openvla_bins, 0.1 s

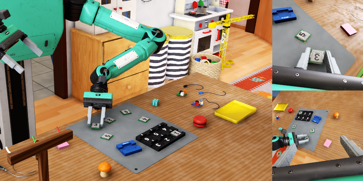R -345 -97 1248, 72 67 18, -29 52 -80, 110. L -153 121 1462, -4 86 -50, -100 -5 0, 37. Camera 1495, 5 -91 -42

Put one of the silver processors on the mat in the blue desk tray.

128 128 128 128 128 128 255 132 123 121 128 123 126 71
